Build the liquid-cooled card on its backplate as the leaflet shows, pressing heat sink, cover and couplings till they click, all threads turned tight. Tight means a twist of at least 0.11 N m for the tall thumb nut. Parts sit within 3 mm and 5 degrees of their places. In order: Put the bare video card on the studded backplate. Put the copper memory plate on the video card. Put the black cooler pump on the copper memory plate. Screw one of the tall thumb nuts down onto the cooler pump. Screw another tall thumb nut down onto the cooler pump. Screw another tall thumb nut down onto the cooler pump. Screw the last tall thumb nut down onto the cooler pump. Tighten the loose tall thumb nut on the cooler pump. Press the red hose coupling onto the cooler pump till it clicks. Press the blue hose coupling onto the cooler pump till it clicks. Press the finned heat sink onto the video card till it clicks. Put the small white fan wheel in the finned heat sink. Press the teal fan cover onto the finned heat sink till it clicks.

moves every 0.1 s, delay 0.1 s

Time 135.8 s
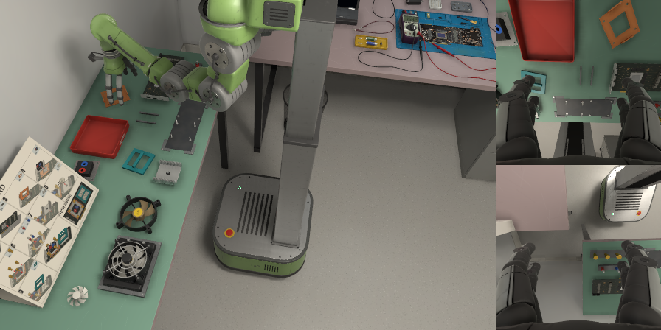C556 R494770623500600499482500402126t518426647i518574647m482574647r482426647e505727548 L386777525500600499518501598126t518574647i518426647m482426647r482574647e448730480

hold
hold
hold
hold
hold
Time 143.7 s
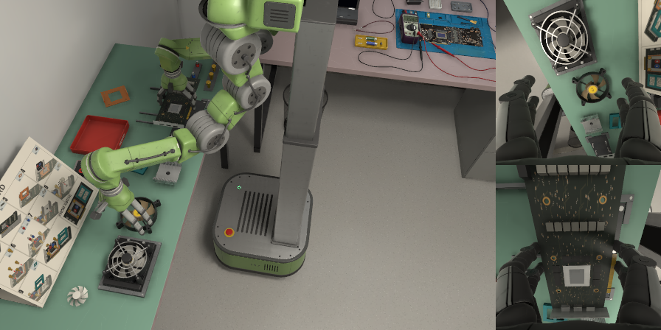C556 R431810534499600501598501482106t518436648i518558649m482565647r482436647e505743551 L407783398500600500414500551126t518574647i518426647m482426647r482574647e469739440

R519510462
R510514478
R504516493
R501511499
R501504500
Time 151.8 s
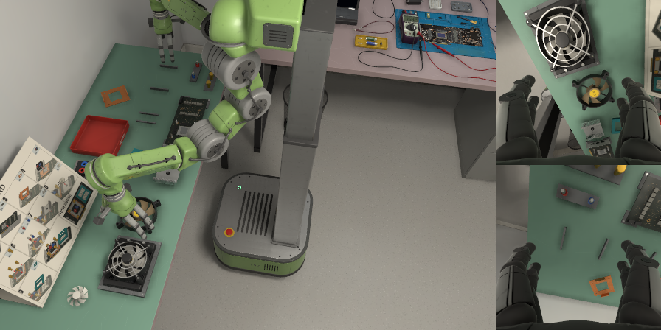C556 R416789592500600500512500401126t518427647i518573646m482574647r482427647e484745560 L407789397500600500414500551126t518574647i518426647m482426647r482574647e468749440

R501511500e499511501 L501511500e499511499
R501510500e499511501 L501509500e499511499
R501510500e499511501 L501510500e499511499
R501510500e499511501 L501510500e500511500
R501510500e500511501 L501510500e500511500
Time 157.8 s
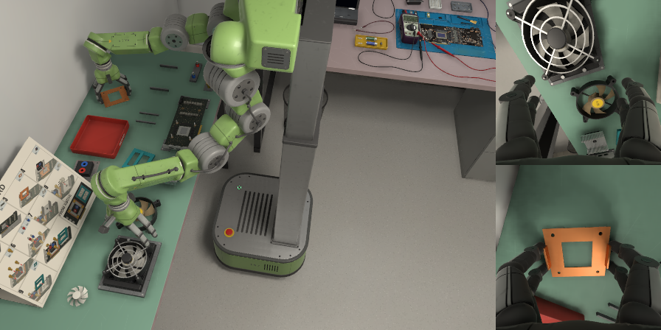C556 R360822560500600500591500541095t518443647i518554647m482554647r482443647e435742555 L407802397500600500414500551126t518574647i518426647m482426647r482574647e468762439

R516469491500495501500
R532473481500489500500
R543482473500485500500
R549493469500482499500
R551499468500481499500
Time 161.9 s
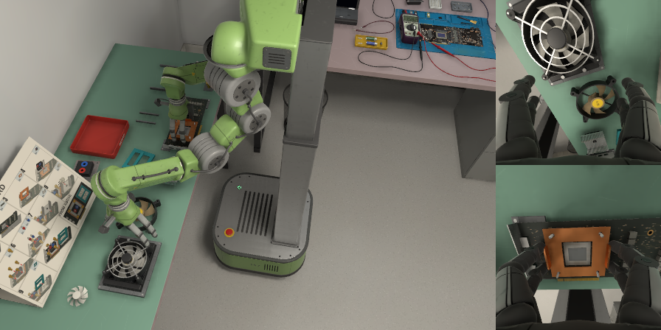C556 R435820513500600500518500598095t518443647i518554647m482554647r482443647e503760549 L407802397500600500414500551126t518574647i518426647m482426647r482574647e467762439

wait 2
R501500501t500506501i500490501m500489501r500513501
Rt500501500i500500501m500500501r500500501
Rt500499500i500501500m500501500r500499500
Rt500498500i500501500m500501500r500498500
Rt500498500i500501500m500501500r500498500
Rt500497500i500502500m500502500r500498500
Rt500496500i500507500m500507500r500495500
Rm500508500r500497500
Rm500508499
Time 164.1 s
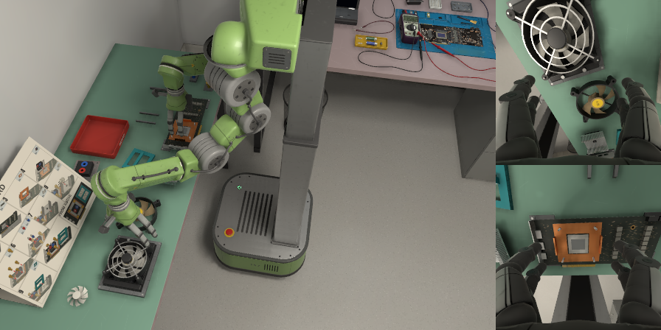C556 R434806512499600499518501598110t518437646i518563647m482563647r482437647e502756549 L407801397500600500414500551126t518574647i518426647m482426647r482574647e467762439

R500486500
hold
hold
hold
hold
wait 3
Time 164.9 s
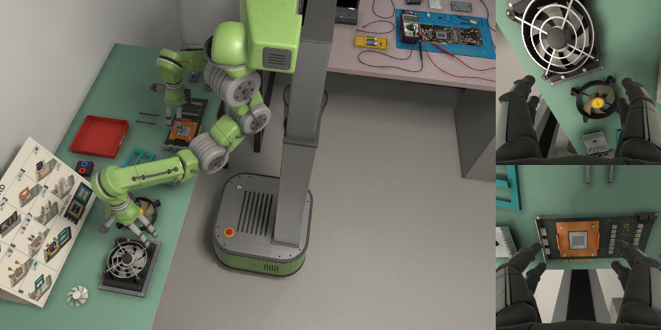C556 R434801512500600500518500598110t518437646i518563647m482563647r482437647e501755548 L407801397500600500414500551126t518574647i518426647m482426647r482574647e467762439

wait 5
R497499511500504500500 L498497507500492500500t500497500i500503500m500503500r500497500
R492498522500510500500e500501501 L495495515500482500500t500492500i500509500m500509500r500491500e501494505
R488498534500515501500e500500502 L491496524500472500500t500488500i500512500m500512500r500488500
R484498544500519501500 L488498532500464500500t500489500i500511500m500511500r500489500
R484498548500521500500 L486499534500460500500t500492500i500511500m500511500r500489500
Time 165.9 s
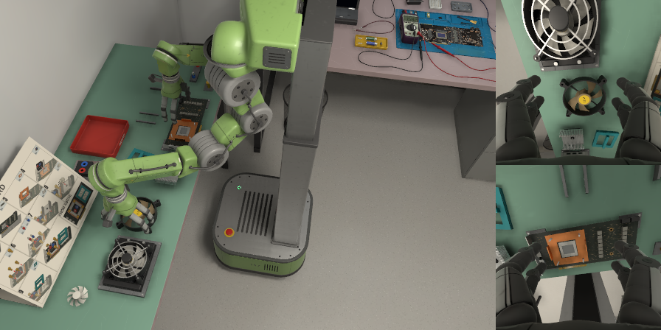C556 R430801523499600500534501594110t518437646i518563647m482563647r482437647e501755549 L404801405500600500402500521111t518564647i518436647m482436647r482564647e467761441

R483496549501521500500 L485499534500459500500t500494500i500511500m500511500r500489500
R484497550501521500500 L485499534501460500500t500495500i500511500m500511500r500489500
R485497551501521500500 L485499533501460500500t500495500i500511500m500511500r500489500
R488497552501521500500 L485499532500459500500t500493500i500511496m500511496r500489496
R489497552501520500500 L483499531500459500500t500492500
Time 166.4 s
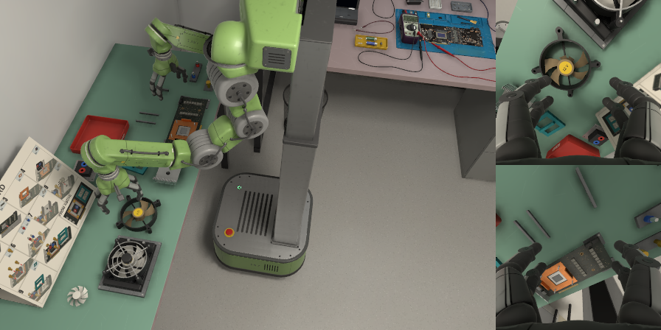C556 R421799551500600499569501573110t518437646i518563647m482563647r482437647e497755550 L395800423500600500416500446085t518554647i518452647m482452647r482548647e464765445

R491497554501518500500 L481499530501459501500t500491499i500505495m500505495r500495495
R493496555501517500500 L480499529501459501500t500491496i500502497m500502497r500498497
R496496555501517501500 L479499528500459500500t500495499i500507499m500507499r500493499
R497497553501516501500 L478499527500459500500t500480498i500529492m500529492r500471492
R498498543501512500500 L477499525501459501500t500496499i500504500m500504500r500496500
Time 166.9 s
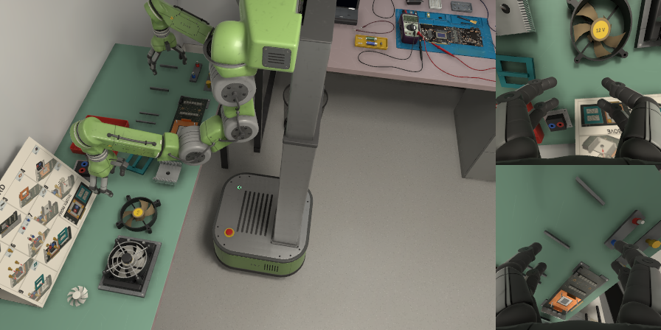C556 R417798578500600499588501548110t518437646i518563647m482563647r482437647e488754556 L385800438500600500470500405065t518542644i518461641m482461641r482539641e456765449

R499498530501508500500 L475499524501459501500t500484496i500517495m500517495r500483495
R500498516501504500500 L474499523501459500500t500508497i500483503m500483503r500517503
L473499522500459500500
L473498521500459501500
L472498521500459501500
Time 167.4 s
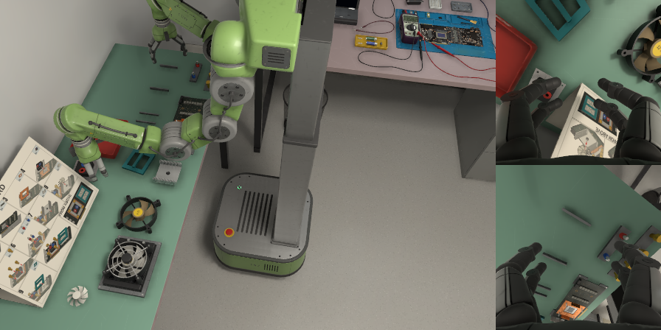C556 R416798592500600500593500536110t518437646i518563647m482563647r482437647e484753560 L369800453501600500553499415057t518538642i518464641m482464641r482536641e442765453

L472498521500459501500
L472499521501459501500
L474501519501461501500
L476505517500465501500
L484515512500475501500
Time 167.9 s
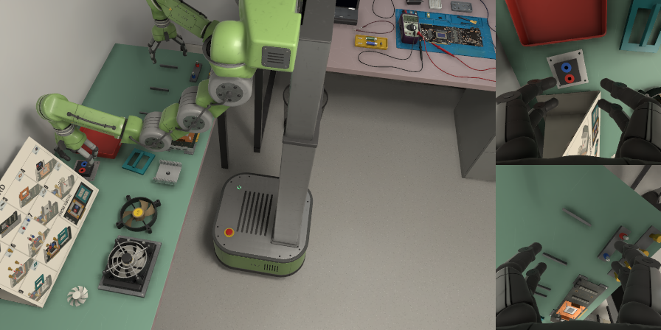C556 R416798592500600500593500536110t518437646i518563647m482563647r482437647e484753560 L353801464501600500597499475063t518540641i518460641m482460641r482540641e428760457

L492523506500487501500
L498524502500494501500
L500520500
L502513499
L502505499
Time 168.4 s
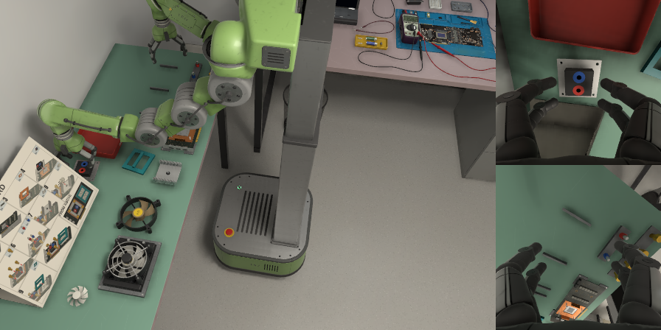C556 R416797592500600500593500536110t518437646i518563647m482563647r482437647e484753560 L349812467501600500600499494063t518540641i518460641m482460641r482540641e425757459

L502501499
L501500499
L501500499
Le501496499
Le501496499
L501499500e499497500
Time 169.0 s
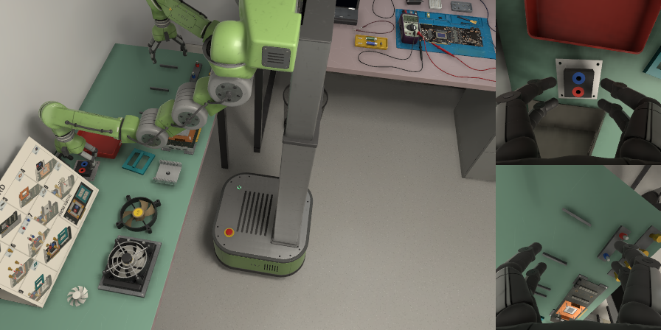C556 R416797592500600500593500536110t518437646i518563647m482563647r482437647e484753560 L349813467500600500600500493063t518540641i518460641m482460641r482540641e426758459

Le499497500
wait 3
R501499499
L501499499
hold
hold
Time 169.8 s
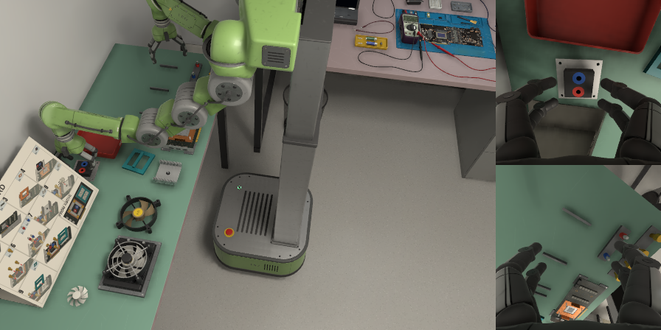C556 R416797592500600500593500536110t518437646i518563647m482563647r482437647e484753560 L349813467500600500600500493063t518540641i518460641m482460641r482540641e426757459

hold
L502508500
L502516500501501501500
L501520500
L501518499
L501511499
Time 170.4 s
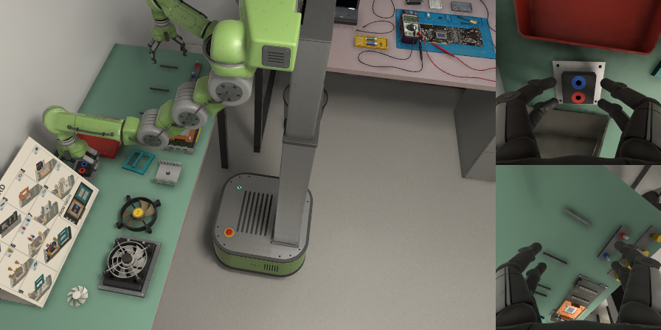C556 R416797592500600500593500536110t518437646i518563647m482563647r482437647e484753560 L349819467500600501600500493063t518540641i518460641m482460641r482540641e426758459

hold
L502499500
hold
Lt500498497i500503496m500503496r500497496
Lt500494493i500508489m500508489r500492489
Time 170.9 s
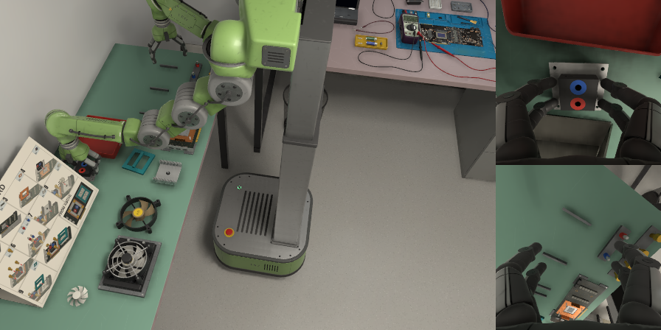C556 R416797592500600500593500536110t518437646i518563647m482563647r482437647e484753560 L349822467500600501600501493063t518540641i518460641m482460641r482540641e427759459

Lt500489490i500512490m500512490r500488490
Lt500491492i500511493m500511493r500489493
Lt500495498i500500501m500500501r500500501
Lt500496505i500508499m500509499r500491499
Lt500491504i500518495m500518495r500482495
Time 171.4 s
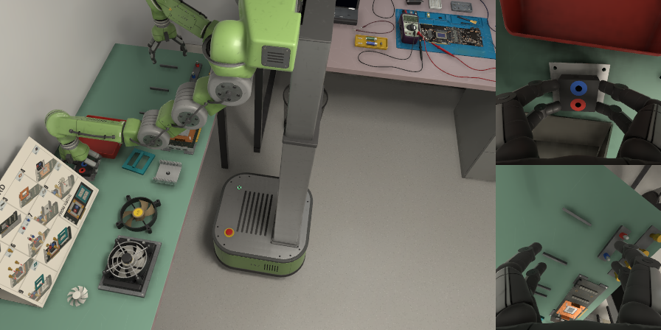C556 R416797592500600500593500536110t518437646i518563647m482563647r482437647e484753560 L349822467500600501600500493050t518533633i518467632m482467633r482533632e427759459

Lt500486500i500525490m500525490r500476490
Lt500485497
Li500522491m500522491
Li500521492
hold
Lr500476491
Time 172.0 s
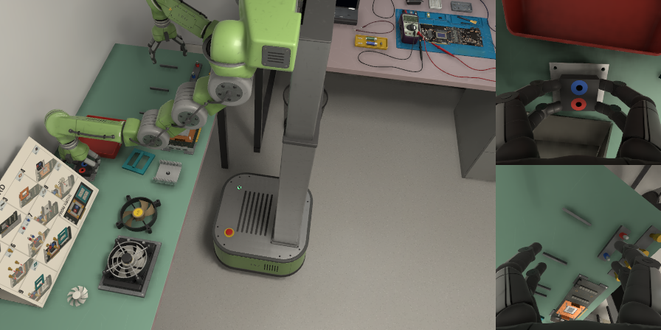C556 R416797592500600500593500536110t518437646i518563647m482563647r482437647e484753560 L349822467500600501600500493048t518533639i518469633m482469633r482533633e427758459

Rt500503500i500499499m500497500r500502500 L501497500
Rt500509500i500493499m500491500r500508500 L501485500
Rt500512500i500489500m500488500r500511500 L504473501
Rt500510500i500488500m500488500r500511500 L519468509t500484495m500521493
Rt500506500i500488500m500488499r500511500 L536472518500501500500
Rt500504500i500488496m500488494r500511496 L549482525500502500500
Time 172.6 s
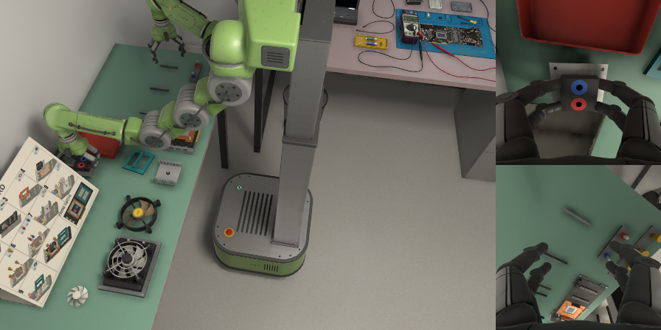C556 R415797592500600500593500536089t518448646i518553647m482552647r482447647e484753560 L352813468499600501600501493048t518533639i518469633m482469633r482533634e430761459

Rt500504500i500488491m500487489r500511492 L555492529500502500500
Rt500506499i500487486m500487486r500512487 L557498531500502499500
Rt500508495i500488487m500489489r500512487 L556500531500502499500
Rt500509492i500489492m500489494r500511491 L551500527
Rt500509489i500490497m500490498r500511496 L544499523500501498500
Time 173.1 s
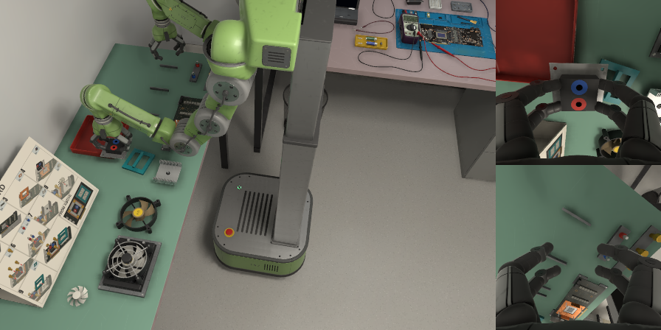C556 R416797592500600500593500536060t518457645i518532634m482531633r482466635e484752560 L381809483498600501599502489048t518533639i518469633m482469633r482533634e451774463

Rt500512489i500494500m500495500r500510499 L544500523500502498500t500483494i500521493
Rt500510492i500495500m500495500r500505500 L550500526501502499500
Rt500508496i500496500r500504500 L555499528501502500500
Rt500506499 L557499529500502500500
Rt500505500 L557500530500502499500
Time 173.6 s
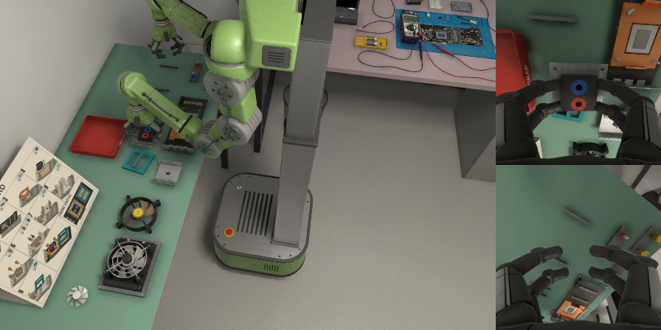C556 R416797592500600500593500536034t518472631i518522631m482522631r482478631e484752560 L407809497499600501599501486048t518533639i518469633m482469633r482532634e471775462

L556500529
Rt500504498i500496498m500496498r500504498 L549502526500501499500
Rt500503500i500499500m500499500r500501500 L532509517
Rt500502499i500496498m500496498r500504498 L516513508501501499500
Rt500500501i500502501m500502501r500498501 L506509502
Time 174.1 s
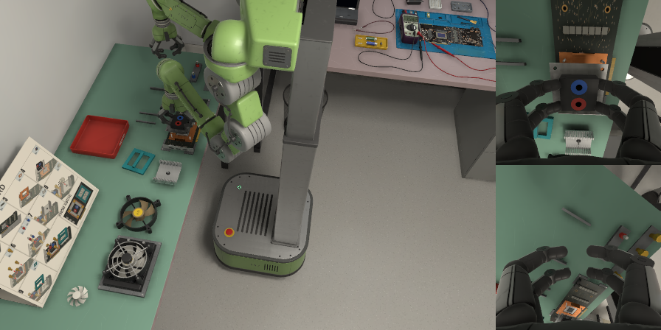C556 R416797592500600500593500536024t518479630i518519630m482519630r482481630e484753560 L434811511499600500599501483048t518532639i518469633m482469633r482532634e482776458

L502504500t500483493m500521494
Rm500502501
L501500499
L501500499
hold
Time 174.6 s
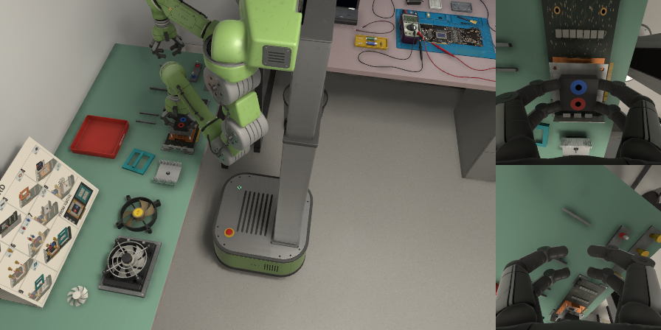C556 R416797592500600500593500536025t518479631i518520631m482520630r482480631e484753560 L435814512500600501599501483047t518532638i518468634m482468634r482532634e483778458

hold
hold
hold
Lr500478492
L501500499
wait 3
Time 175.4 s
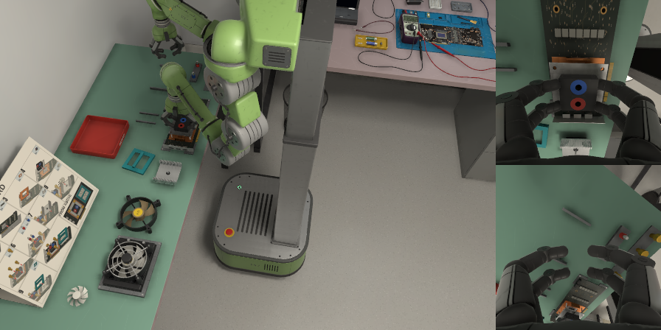C556 R416797592500600500593500536025t518479631i518520631m482520630r482479631e484753560 L435814512500600501599500483047t518532638i518468634m482468634r482532634e483779458

hold
L501499498501499498500
L501501498
L501503499
L500503500
L500504500
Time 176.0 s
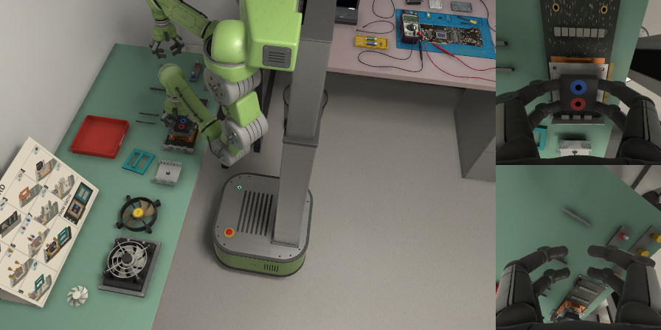C556 R416797592500600500593500536025t518479631i518520631m482520630r482479631e484753560 L435815512502600502599499484047t518532638i518468634m482468634r482532634e483779457

L501504500
L501504499
L501503499
L501503499
L501504499
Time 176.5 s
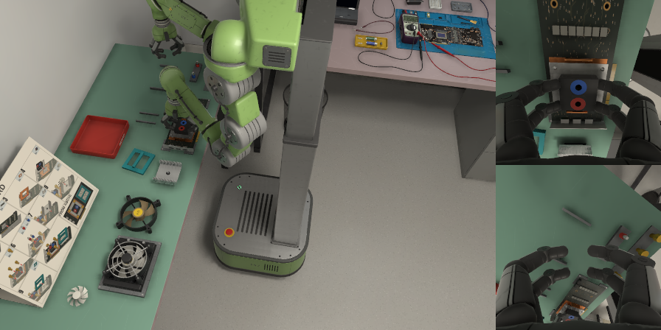C556 R416797592500600500593500536025t518479631i518520631m482520630r482479631e484753560 L435818512502600502599499484047t518532638i518468634m482468634r482532634e484780457

L501504499
L500502500
hold
L501500499
hold
L501501499t500483492i500520493m500520494r500480493
Lt500493498i500510498m500509498r500491498
L501500499t500500501i500500501m500500501r500500501
Lt500501502i500499502m500499502r500501502
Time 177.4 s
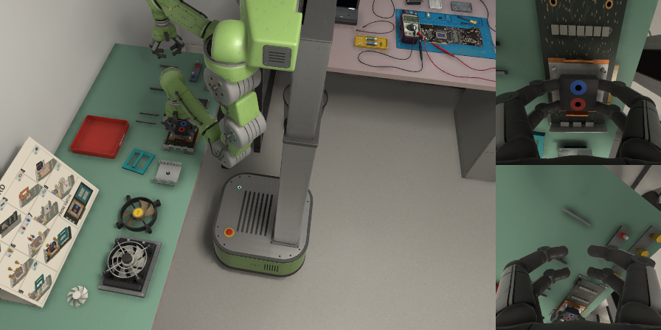C556 R416797592500600500593500536025t518479631i518520631m482520630r482479631e484753560 L435820512501600502599499484048t518532638i518468634m482468634r482532634e484781457

Lt500502503i500499503m500499503r500501503
Lt500501503i500499504m500499504r500501504
Lt500502504i500498505m500498505r500502505
hold
Lt500503501i500499501r500501501
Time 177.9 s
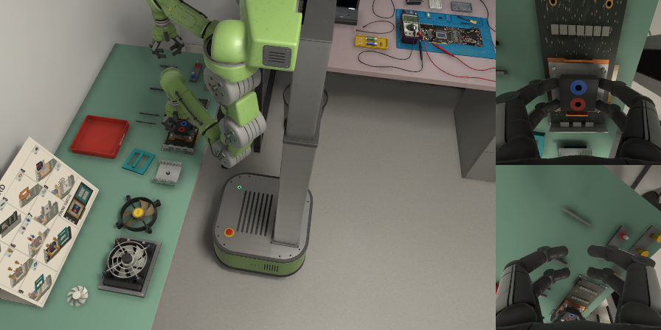C556 R416797592500600500593500536025t518479631i518520631m482520630r482479631e484753560 L435820512502600502599499484054t518535641i518465638m482465638r482535638e484781457

Lt500502499i500499500m500499500r500502500
Lt500502498
Li500498500m500498499
Lt500501498r500502500
hold
Li500499500m500499500
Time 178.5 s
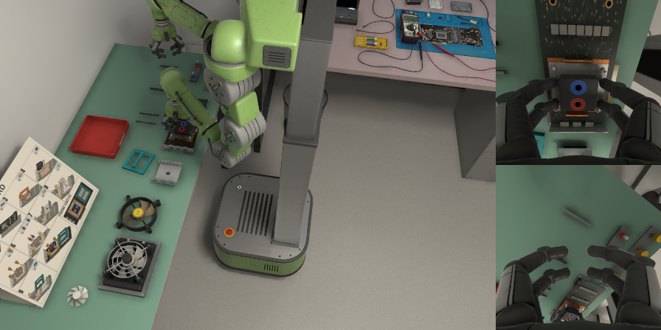C556 R416797592500600500593500536025t518479631i518520631m482520630r482479631e484753560 L435820512502600502599499484060t518538641i518462640m482462640r482538640e484781457

hold
L501493499
L500484500
L500476500
L501471499
L501470499
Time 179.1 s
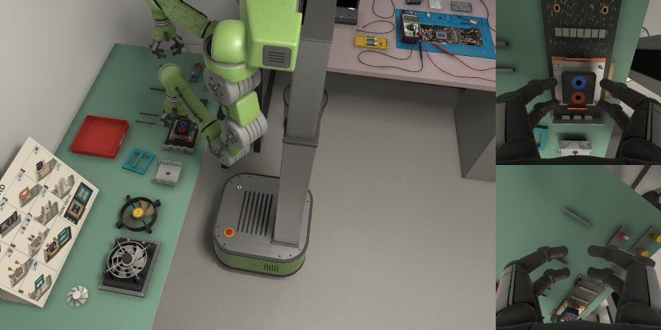C556 R416797592500600500593500536025t518479631i518520631m482520630r482479631e484753560 L435813512501600502599499484061t518538641i518462640m482461640r482539640e483778458

L501472499
L500478500
L500488500
hold
hold
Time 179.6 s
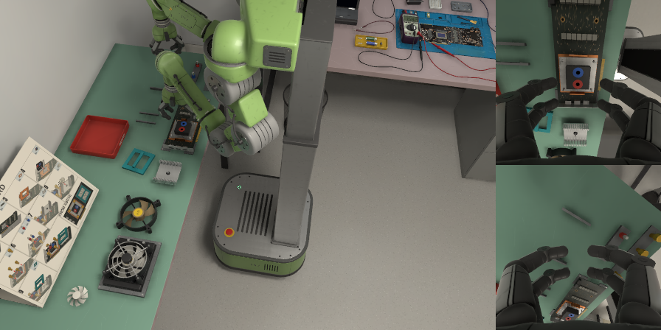C556 R416797592500600500593500536025t518479631i518520631m482520630r482479631e484753560 L435801512502600502599499484061t518538641i518462640m482461640r482539640e483767458

hold
B499501500
B492506500
B481514500
B470523499
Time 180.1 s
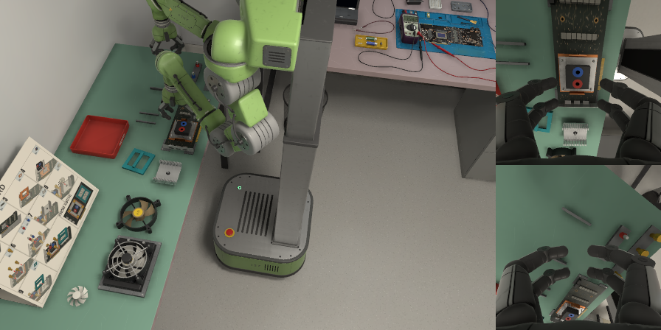C556 R416798591500600500593500536025t518479631i518520631m482520630r482479631e485752559 L435802511502600502599498484061t518538641i518462640m482461640r482539640e484767457

B462530499
B456535500
B453537500
B455536499
B460532499
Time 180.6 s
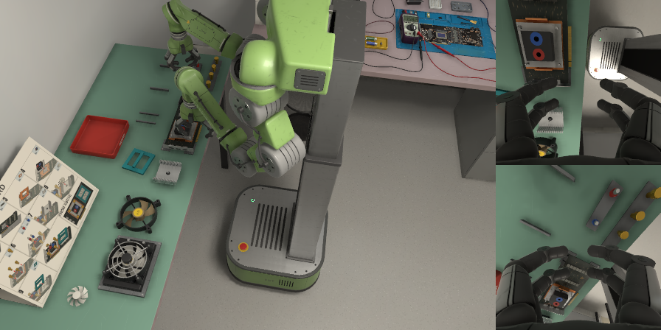C556 R435797570500600500593500536025t518479631i518520631m482520630r482479631e503752539 L454801490501600502599499484061t518538641i518462640m482461640r482539640e502767437

B467526500
B476518500
B487510500
hold
hold
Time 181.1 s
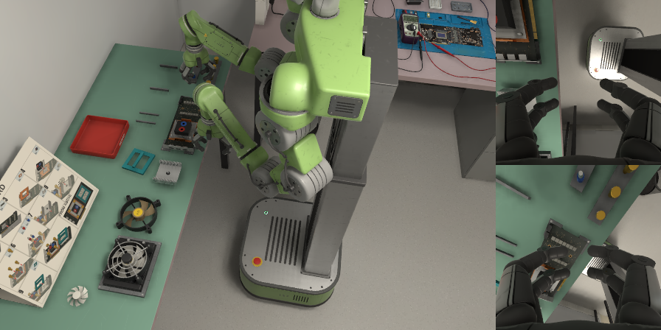C556 R449797554499600500594500535025t518479631i518520631m482520630r482479631e517753524 L468801475501600503599499483061t518538641i518462640m482461640r482539640e515767422

hold
hold
hold
hold
hold
